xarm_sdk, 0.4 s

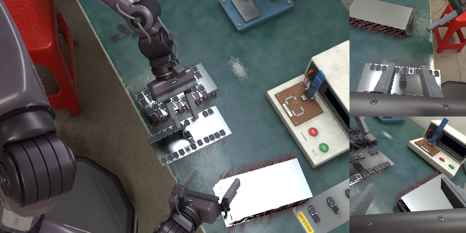R 414 -251 108, 80 45 -39, 60 -68 43, 110. L 430 -79 107, 1 -76 -65, -100 -1 0, 40. Camera 124 -583 1437, 20 36 -91, 89 -46 1
right.set_servo_cartesian([414.1, -251.0, 107.7, 132.5, -54.5, 82.9])
right.set_gripper_position(850)
left.set_servo_cartesian([430.0, -78.6, 107.1, -180.0, -49.4, -89.3])
left.set_gripper_position(312)

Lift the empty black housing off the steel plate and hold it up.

right.set_servo_cartesian([414.0, -251.4, 107.5, 132.3, -54.5, 83.0])
left.set_servo_cartesian([441.7, -106.6, 64.8, -179.8, -48.0, -90.0])
